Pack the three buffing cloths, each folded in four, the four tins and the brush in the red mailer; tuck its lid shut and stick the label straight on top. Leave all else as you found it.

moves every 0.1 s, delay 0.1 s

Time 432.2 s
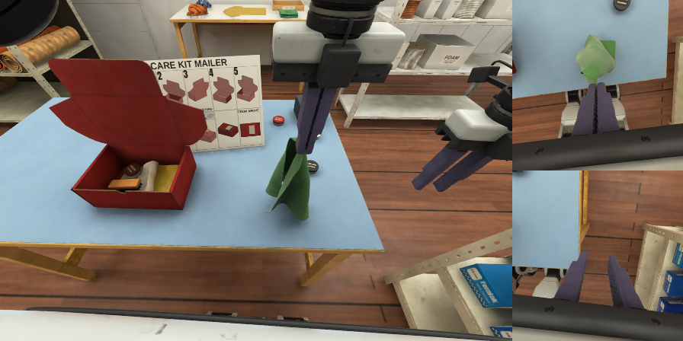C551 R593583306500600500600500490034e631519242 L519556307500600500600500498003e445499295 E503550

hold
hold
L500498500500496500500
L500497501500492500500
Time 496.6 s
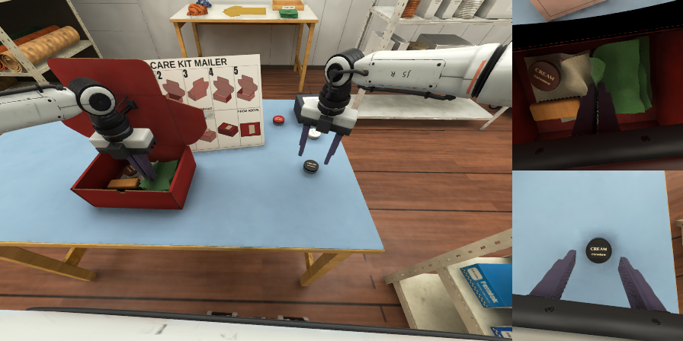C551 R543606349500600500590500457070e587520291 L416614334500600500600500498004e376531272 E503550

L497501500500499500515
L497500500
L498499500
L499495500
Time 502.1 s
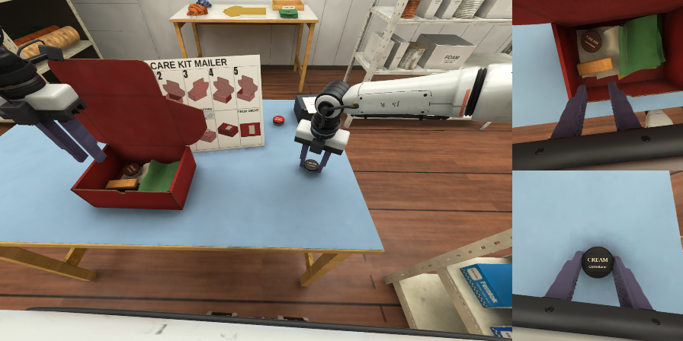C551 R544615349507599514590500457048e589520290 L398582324500600500600500498036e367524257 E503550

R495469489500501500500
R494469485500502500500e504478493
R492470481499504500500
R491470477499506500500
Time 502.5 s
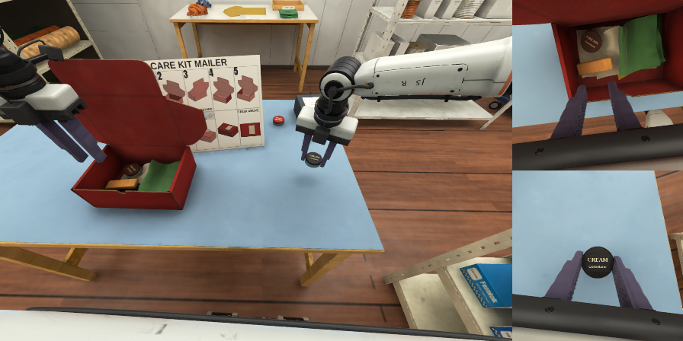C551 R541601342507599514589500454048e591512287 L398582324500600500600500498036e367524257 E503550

R490472475499507500500
R490474476500507500500
R491478478500507500500
R492484483499506500500
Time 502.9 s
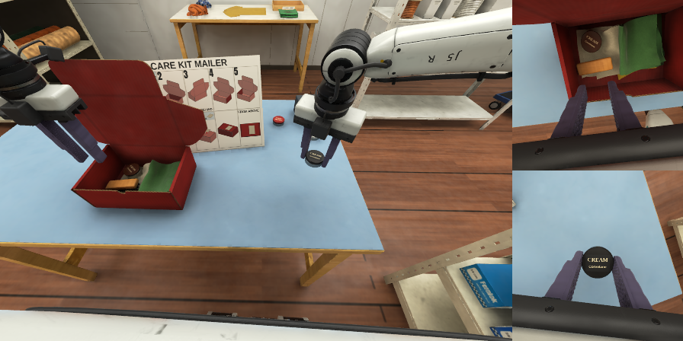C551 R537590332509599514583501445048e592504283 L398582324500600500600500498036e367524257 E503550

R495490489499504500500
R498495494
hold
hold
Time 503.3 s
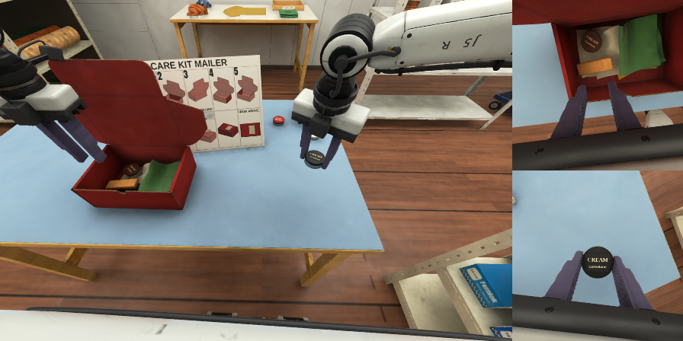C551 R535587329509599513581500442048e592502283 L398582324500600500600500498036e367524257 E503550

hold
B500500503
B501500510
B501500521
R499500501 L499500500 B502500533
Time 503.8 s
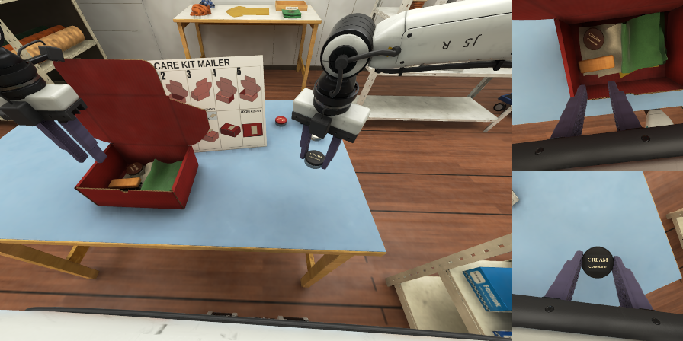C551 R535587329509599513581500442048e592502283 L398582324500600500600500498036e367524256 E503550

B503500544
R498500500 L499500499 B504500553
B504500560
B504500567
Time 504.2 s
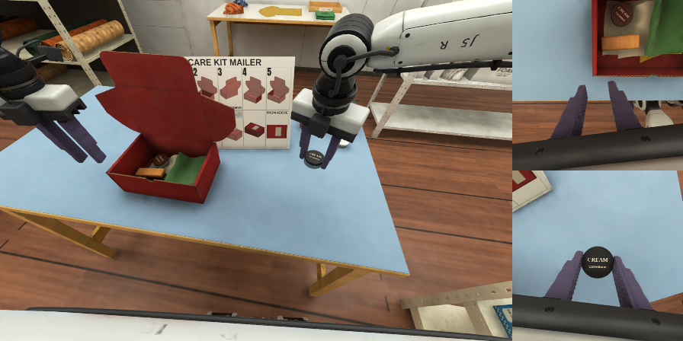C551 R535587329509599513581500442048e591502283 L397582324500600500600500498036e367524256 E503550

L499500500 B505501572
B505501576
L499501500500499500500 B505500577
L500500499 B505500577
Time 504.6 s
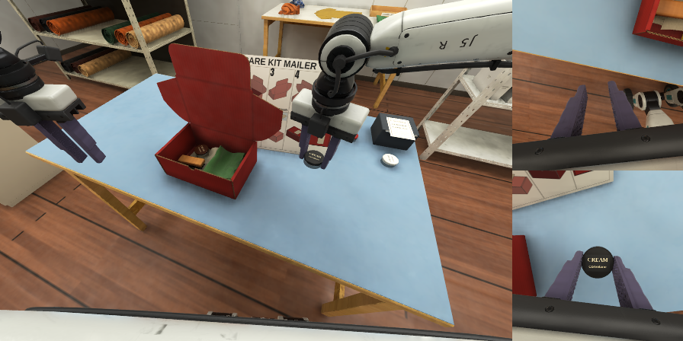C551 R535587329509599512581500442048e591502283 L397582324500600500600500499036e367525256 E503550

R500499500 B505500575
B505501572
B504501567
B504500560
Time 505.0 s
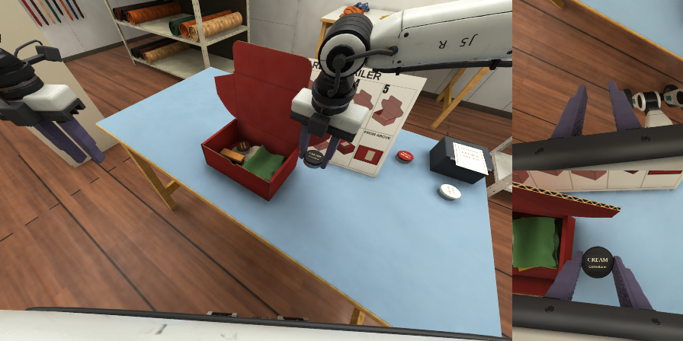C551 R535587329509599512581500442048e591502283 L397582324500600500600500499036e367525256 E503550

L501500500 B503500552
R501500500 B503500543
R501500500 B502500533
B501500522
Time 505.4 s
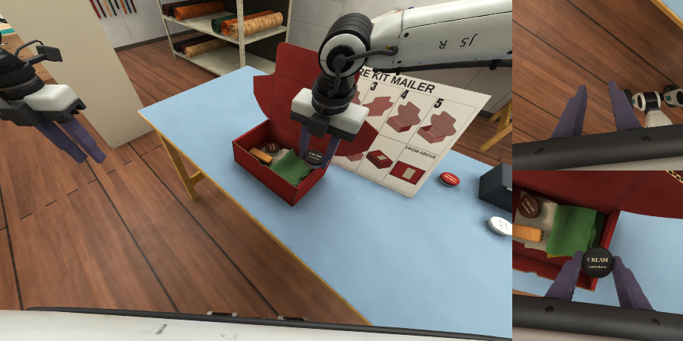C551 R535587329509599513581500442048e591502283 L397582324500600500600500499036e367525256 E503550

L501499501 B501500510
R501500499 L502500501500501500500
L501500501
L500500500
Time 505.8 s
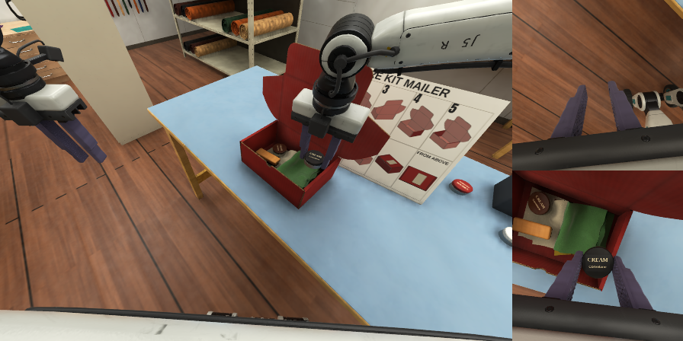C551 R535587329509599513581500442048e592502283 L398582324500600500600500498036e367525256 E503550

hold
hold
E499500
E487500
E461501
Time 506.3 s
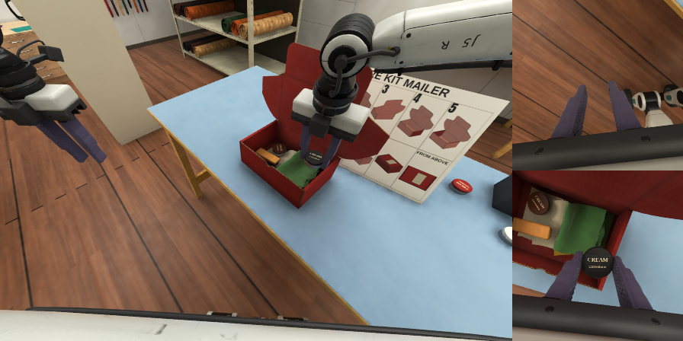C551 R535587329509599513581500442048e591502283 L397582324500600500600500499036e367525256 E503550

E429502
E403503
E393504
E404504
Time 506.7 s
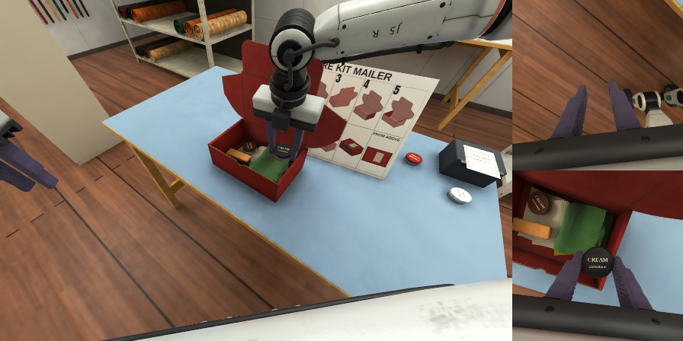C551 R503587335505599515595500469048e570502309 L373582289500600500596500529036e365524215 E485551

E433502
hold
hold
hold
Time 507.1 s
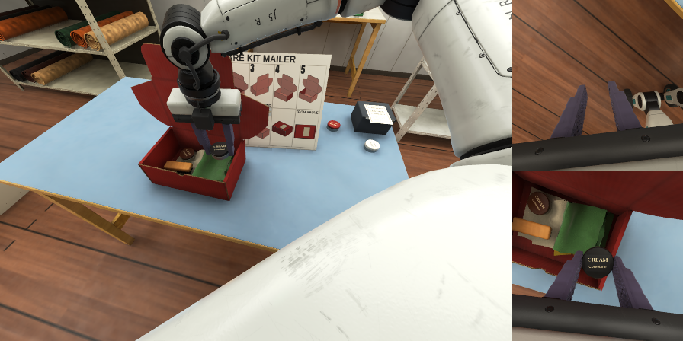C552 R472587332500599516600500497048e545502326 L361582252500600500584500555036e373524178 E469552

hold
hold
hold
R497502505500501500500
R493504510500503500500
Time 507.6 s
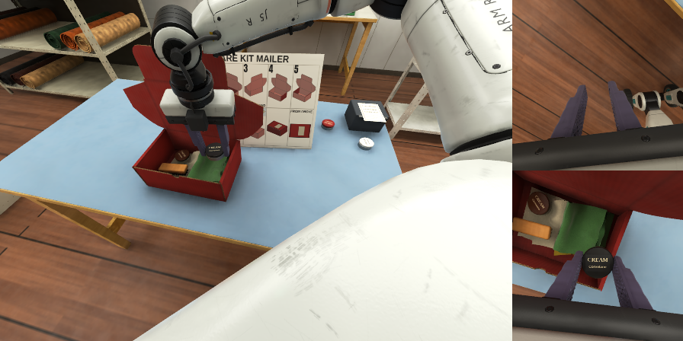C552 R471587333500599516600500498048e543502326 L360582251500600500583500555036e374524177 E468552

R488508516501504500500
R485511521502505500500
R485514523501506500500
R486515522501506500500
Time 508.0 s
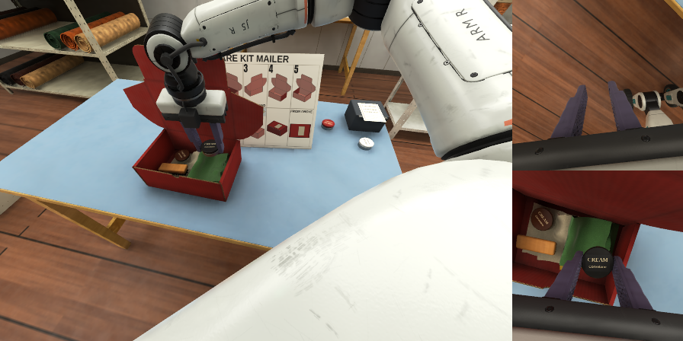C552 R465592341502599516599499490048e536507327 L360582250500600500583500555036e374524177 E468552

R491517518501505501500
R495518513501504501500
R498521510500504501500
R499524508499504500500
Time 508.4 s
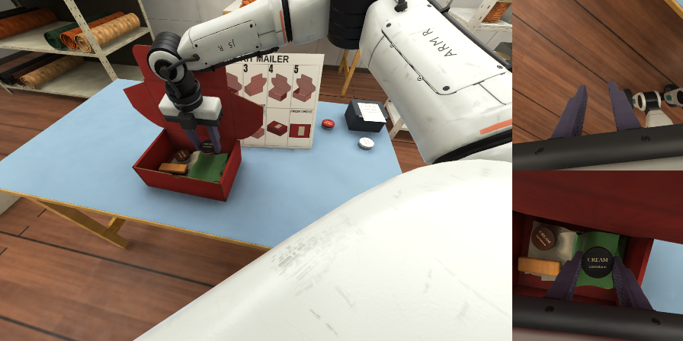C552 R462600348503599516598500483048e532512328 L360582251500600500583500555036e374524177 E468552

R500525506
R500522504500501500500
R500517503
R500514502
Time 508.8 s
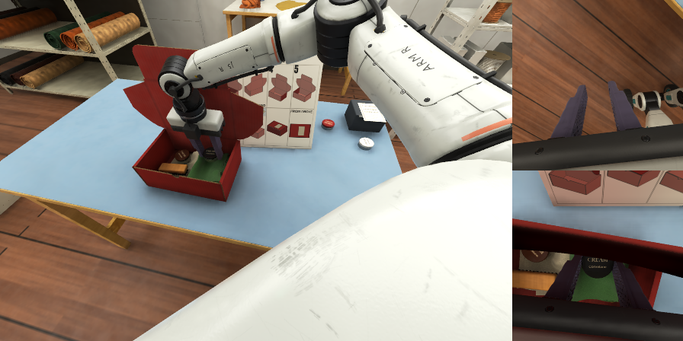C552 R462610350504599516598500480048e530518328 L360582250500600500583500555036e374524177 E468552

R500511501e497504500
R500508501500500500510e498500499
R500504500500500500504
R500501500500500501510
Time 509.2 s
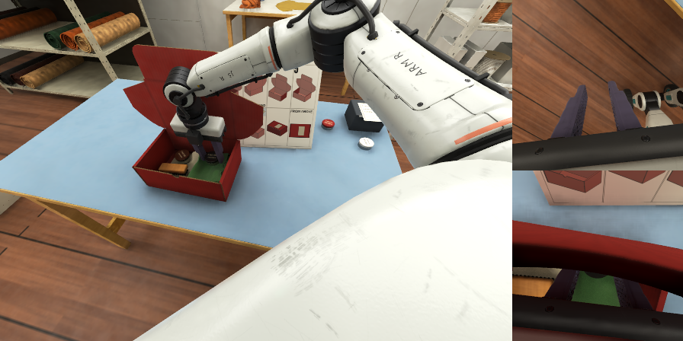C552 R462613350504599515598500480048e529519328 L360582250500600500583500555036e374524177 E468552

hold
hold
hold
hold
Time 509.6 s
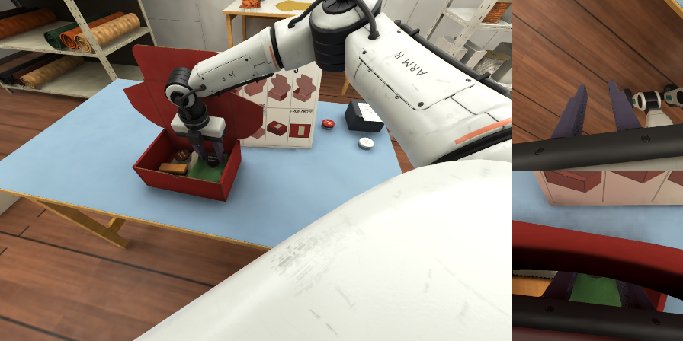C552 R462613350503599516598500480058e529519328 L360582250500600500583500555036e374524177 E468552

hold
hold
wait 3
R499480496
R499461491
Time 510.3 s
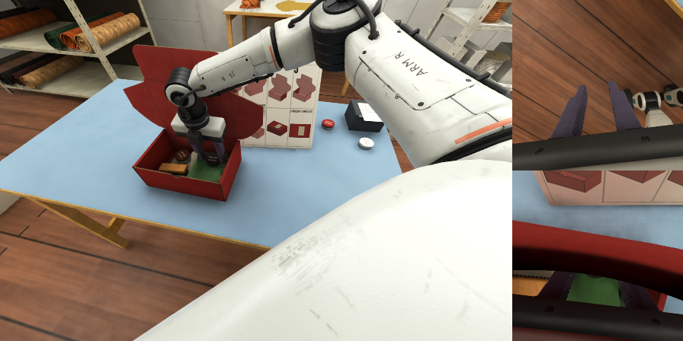C552 R462610349503599515598500480058e530517328 L360582250500600500583500555036e374524177 E468552

R502453483500501500500
R508456477500502499503
R515466477500503499500
R522479480499504500500
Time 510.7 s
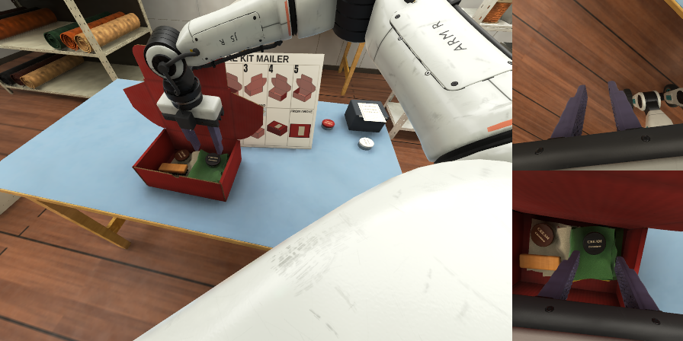C552 R465592341503599516597500478058e536506327 L360582251500600500583500555036e374524177 E468552

R531491484499504500500
R539497487499504499500e534490500
R546500488499504499500
R550500488499504499500
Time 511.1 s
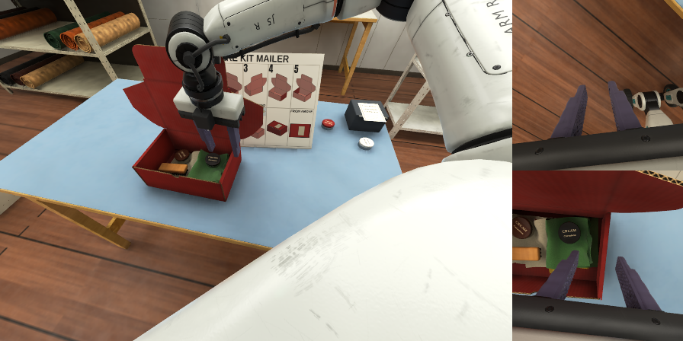C552 R482589335504599515596500472061e551502327 L360582250500600500583500555036e374524177 E468552

R551501488500504500500
R551501489500504500503
R549501491499504499500
R548501494499504498504e544506489
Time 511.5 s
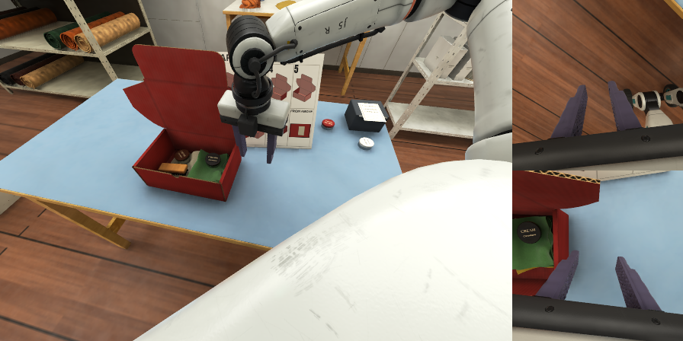C552 R503589330504599515594501466064e573504324 L360582251500600500583500555036e374524177 E468552

R547502498500503499500e546512486
R548503502500503499500e550526485
R550505507499504499500e551533481
R550506511499503499500e547537477
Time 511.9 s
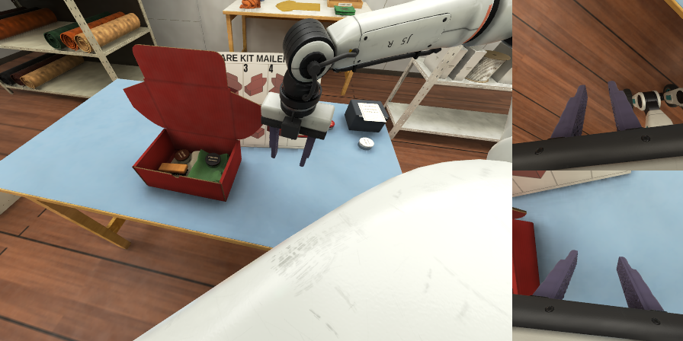C552 R524590331505599514592501461065e595514317 L360582250500600500583500555036e374524177 E468552

R550506514500503499500
R551507516500503499500
R549507518500503499500
R547507519501503498503
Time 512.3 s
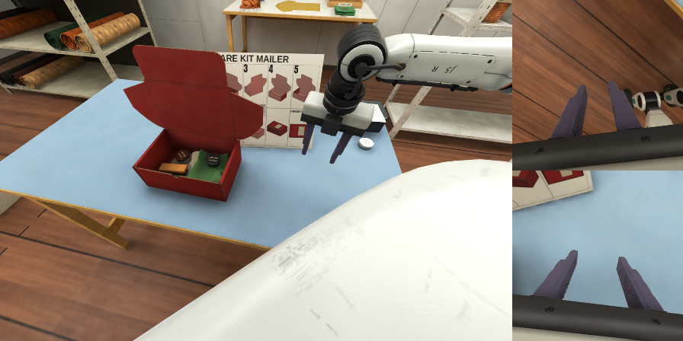C552 R546593337505599514591501458065e613530303 L360582251500600500583500555036e374524177 E468552

R544507520501503498500
R542507520500503499500
R539507519500503499500
R536507519e507513485
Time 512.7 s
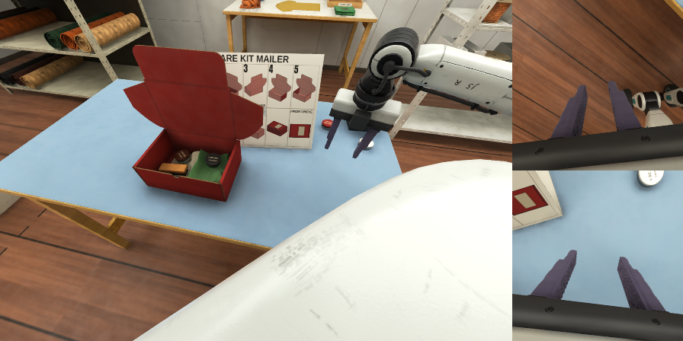C552 R564597346506599513589501454068e620538293 L360582250500600500583500555036e374524177 E468552

R535508521501502499500e504512489
R535509523500503499500e504508491
R535509525e501503497
R534510526500502499500
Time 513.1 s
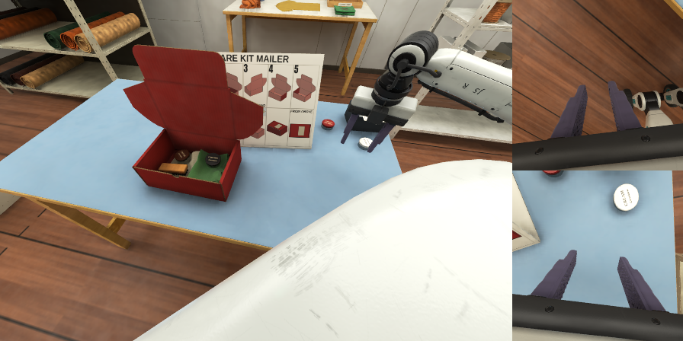C552 R579600355507599513587500451068e621542289 L360582251500600500583500555036e374524177 E468552

R532510526501502500500
R530509525501502500500
R526508523501502499500
R521507520501502499500
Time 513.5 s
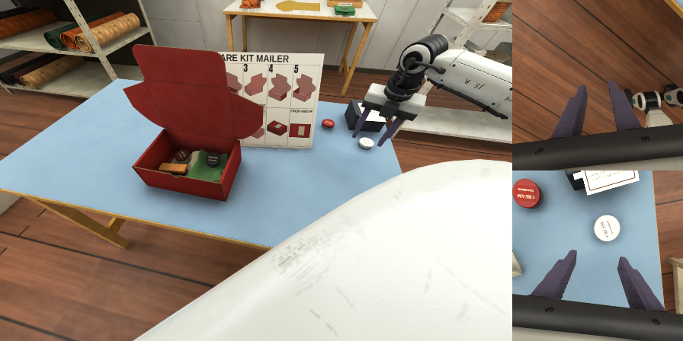C552 R592604366508599513586500449068e621540291 L360582251500600500583500555036e374524177 E468552

R514505514
R509503509
hold
R501500501
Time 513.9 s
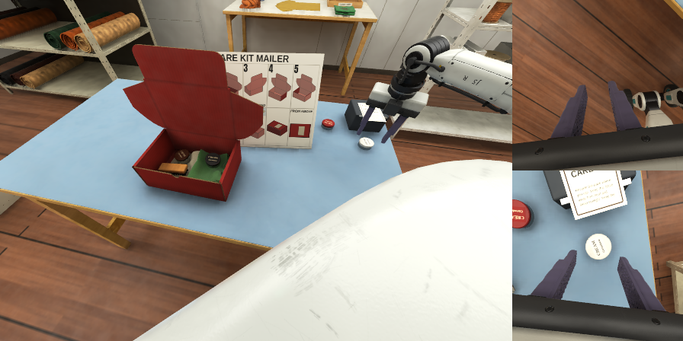C552 R597606371508599513585500448068e620538292 L360582250500600500583500555036e374524177 E468552

hold
hold
R502506503
R503512506
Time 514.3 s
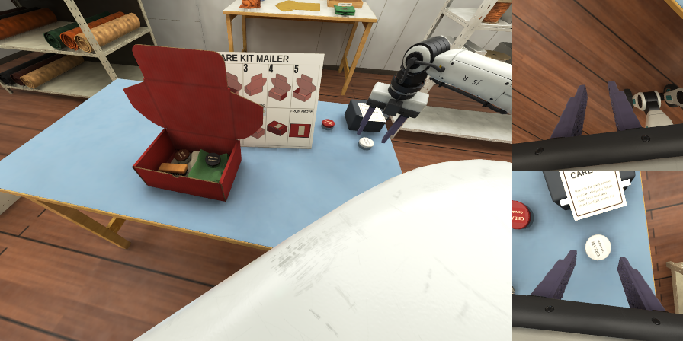C552 R597607371508599514585500448068e620538292 L360582251500600500583500555036e374524177 E468552

R504516506
R504518505
R503518504
R502517503
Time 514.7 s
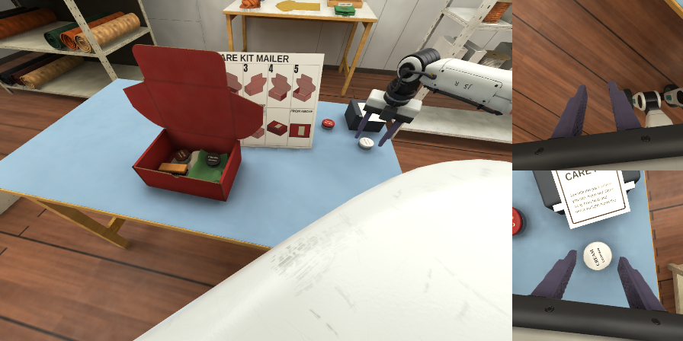C552 R599614373508599513585500448068e619537295 L360582251500600500583500555036e374524177 E468552

R501514502
R501510501
R501505501
hold
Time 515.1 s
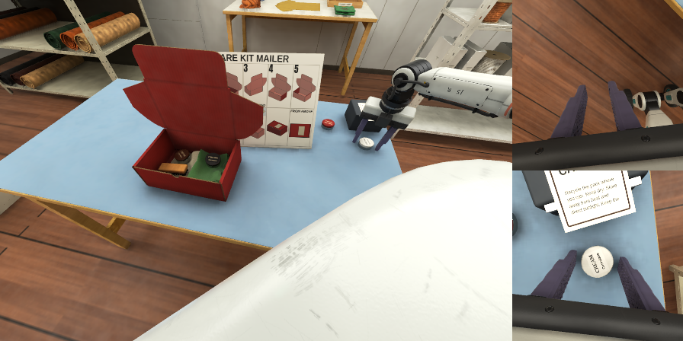C552 R599619374508599513585500448068e618536296 L360582250500600500583500555036e374524177 E468552

hold
R500500499500500500488
hold
hold
hold
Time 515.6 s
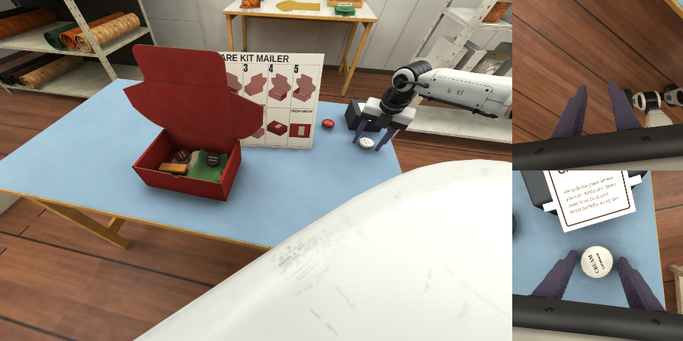C552 R599619374508599513585500448056e618536296 L360582250500600500583500555036e374524177 E468552

R500500500500500500488
hold
hold
hold
R500500500500500500490
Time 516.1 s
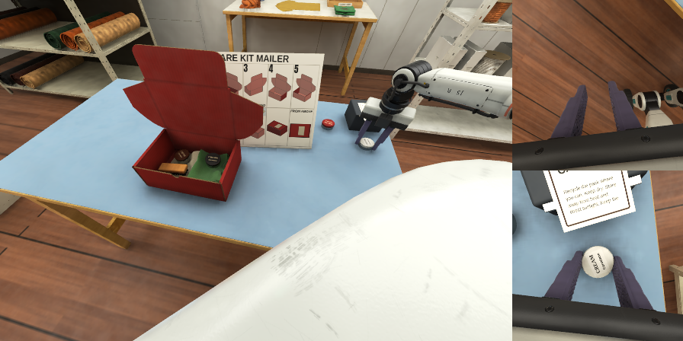C552 R599619374508599513585500448049e618536296 L360582250500600500583500555036e374524177 E468552

hold
hold
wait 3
R495481495
R489463490
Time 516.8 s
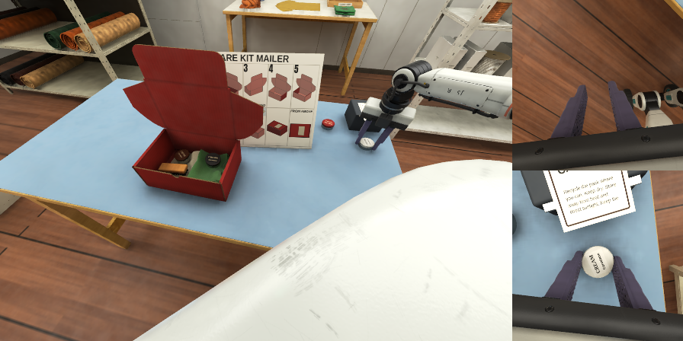C552 R599616373508599513585500448048e619537294 L360582250500600500583500555036e374524177 E468552

R483462485
R479471481
R473478477499499500500
R466482474499498500500
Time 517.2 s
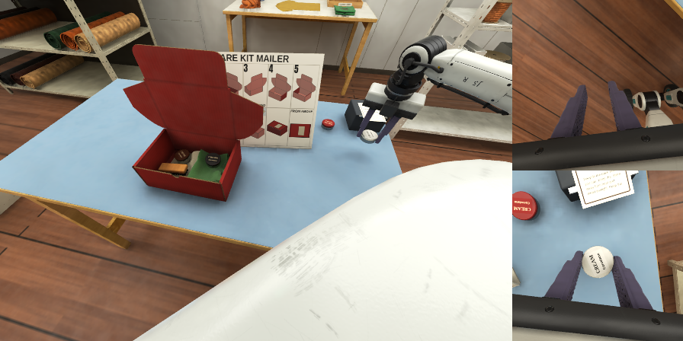C552 R589602365508599514586500448048e621538290 L360582250500600500583500555036e374524177 E468552

R461484472499498500500
R458486471499497500500
R457489471499497501500
R457490473499497501500
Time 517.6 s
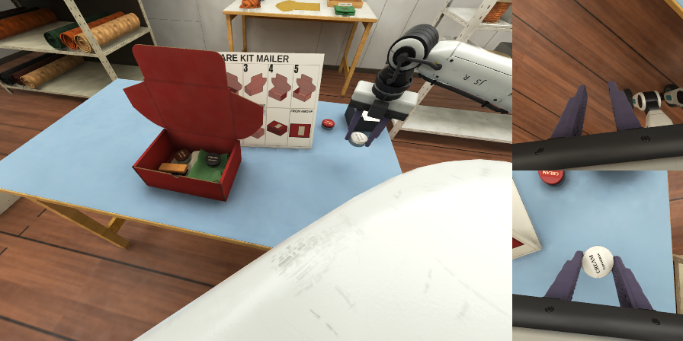C552 R572596353508599514587500451048e621537292 L360582250500600500583500555036e374524177 E468552

R456491477499497501500
R457492480499497500500
R457493480499497500500
R457493481500497501500
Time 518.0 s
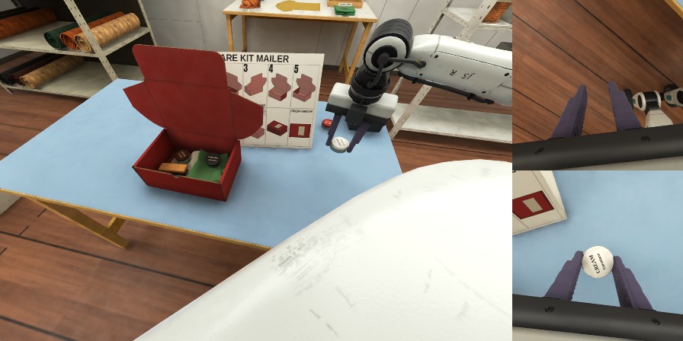C552 R553593343508599514589499455048e615532301 L360582250500600500583500555036e374524177 E468552

R455493482500497501500
R454494483499497501500e472478529
R454495484499497500500
R454494486500497500500
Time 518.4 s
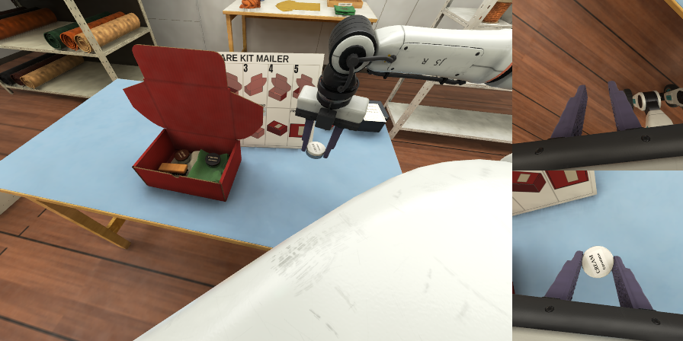C552 R533590336507599514591499459048e603523314 L360582250500600500583500555036e374524177 E468552

R453496487500497501500
R453496490500497501500
R453497492500496501500
R453498495500496501500e455486517
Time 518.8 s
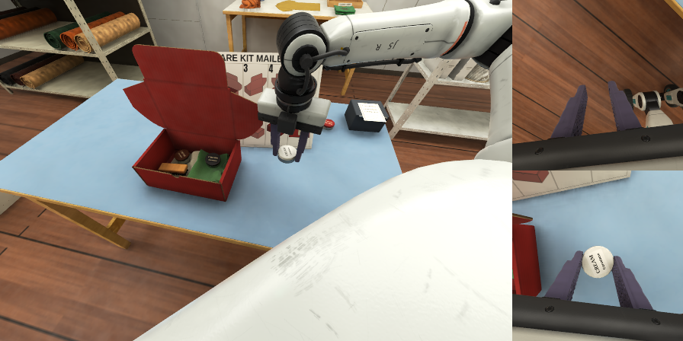C552 R513588331507599515593499464048e583516324 L360582250500600500583500555036e374524177 E468552

R454499498500496501500e455487513
R452500500500496501500
R449501502500495501500
R447501504500494501500
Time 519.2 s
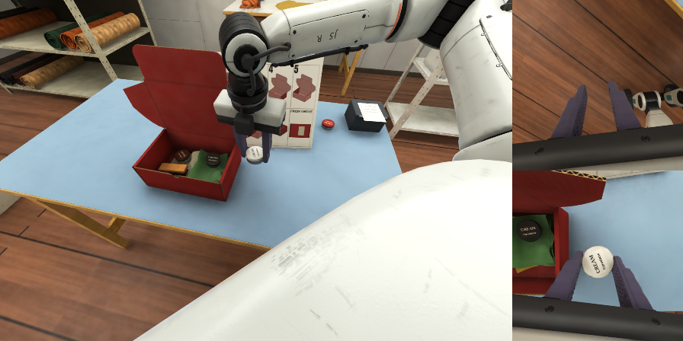C552 R492588330506599515595499470048e562512330 L360582250500600500583500555036e374524177 E468552

R449502505500494501500
R452503505501495501500
R460503505501496501500
R469505505501497501500
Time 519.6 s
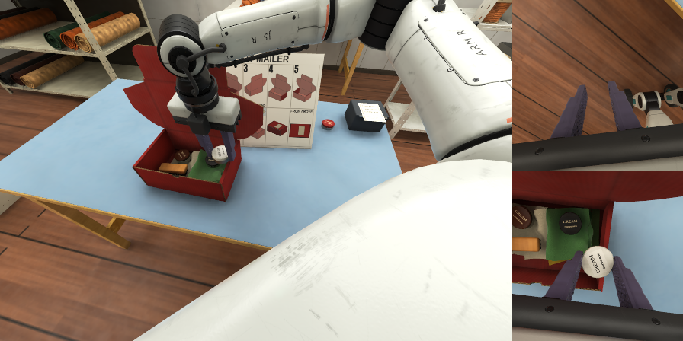C552 R471590332505599515597499477048e542513330 L360582250500600500583500555036e374524177 E468552

R477511506501498501500
R482519505500498501500e482506498
R485525505e485510499
R488527504
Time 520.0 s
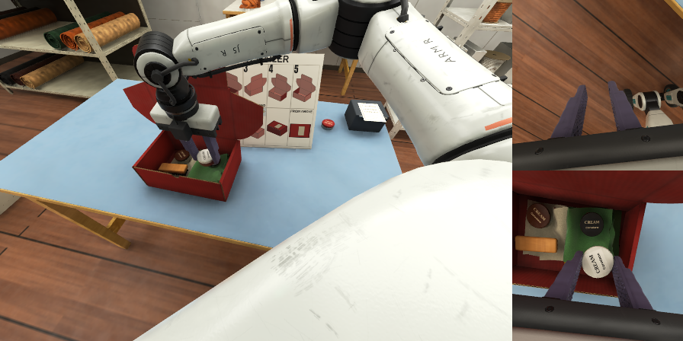C552 R462597334504599515598499479048e533517329 L360582251500600500583500555036e374524177 E468552

R492524503
R495517502501499500500
R497508501
hold
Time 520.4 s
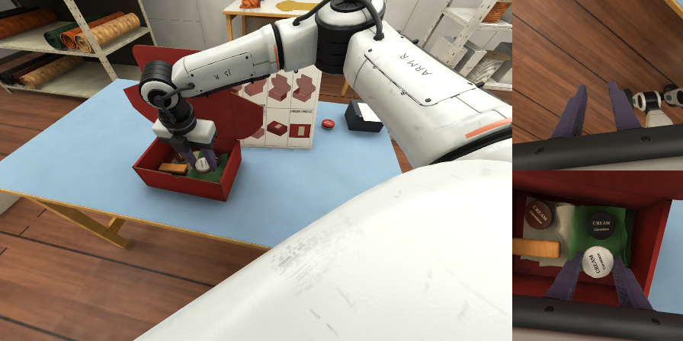C552 R459605335504599516598500480048e530521329 L360582250500600500583500555036e374524177 E468552

R500500500
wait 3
R501500500
hold
hold
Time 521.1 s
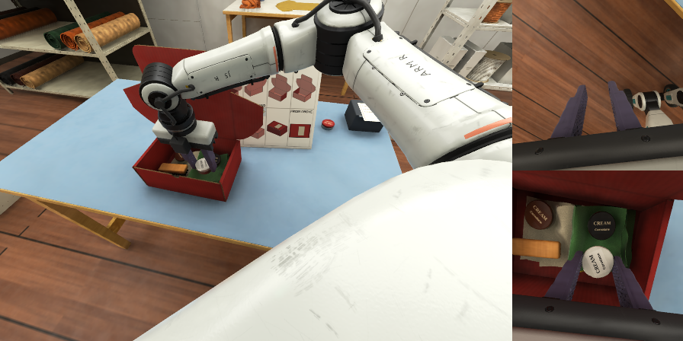C552 R460605335503599516598500480048e530521329 L360582250500600500583500555036e374524177 E468552

hold
R500503500
R500506501
R500509501
R500511501
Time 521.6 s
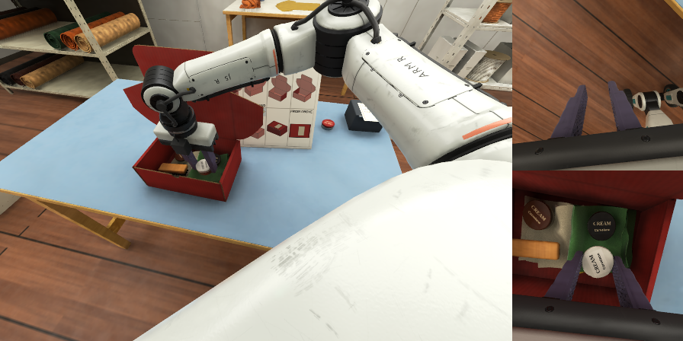C552 R460608335504599516598500480048e530522329 L360582250500600500583500555036e374524177 E468552

R500512501
R499511502
R499509502
R500508501500500500510
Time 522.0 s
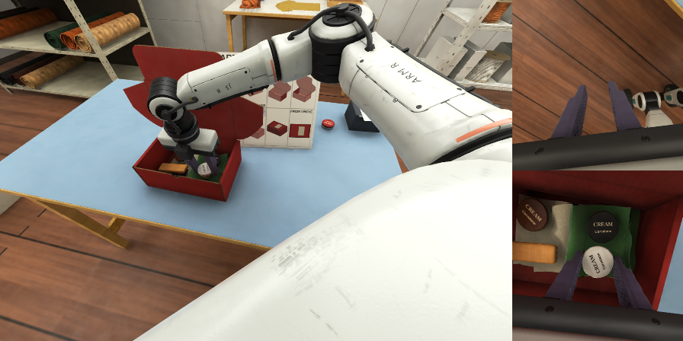C552 R459612336504599516598500480048e529525329 L360582250500600500583500555036e374524177 E468552

R500505500500500500503
R499501500500500501509
hold
R500500500500500500500
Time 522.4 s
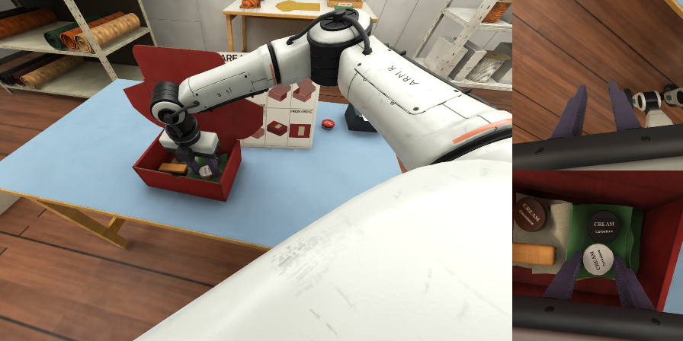C552 R459614336503599515598500480058e529526329 L360582251500600500583500555036e374524177 E468552

hold
hold
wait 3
R500480498
R500460495
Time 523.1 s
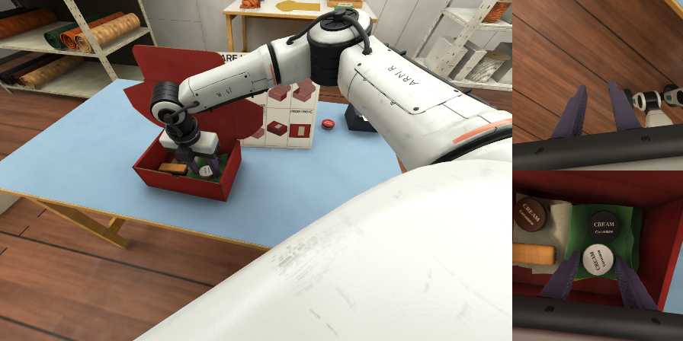C552 R459613336503599515598500480057e530524329 L360582250500600500583500555036e374524177 E468552

R506451494500501500500
R515454493500502500503
R524466493500503500500
R531480493499504499500
